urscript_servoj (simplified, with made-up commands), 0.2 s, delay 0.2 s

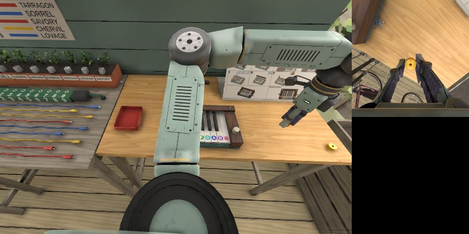R joints -3 110 83 100 69 92 -135, 542 -379 102, 1 -1 -100, 59 -81 1, 25. Torso joints 573. Base. Camera 231 3 496, 62 2 -78, 4 -100 0
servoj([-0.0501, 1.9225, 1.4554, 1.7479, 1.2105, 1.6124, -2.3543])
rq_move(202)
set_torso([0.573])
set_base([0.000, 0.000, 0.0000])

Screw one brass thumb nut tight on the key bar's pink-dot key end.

servoj([-0.3530, 1.9285, 1.4228, 1.8542, 1.1895, 1.6029, -2.4197])
rq_move(254)
set_base([0.000, 0.000, -0.0001])
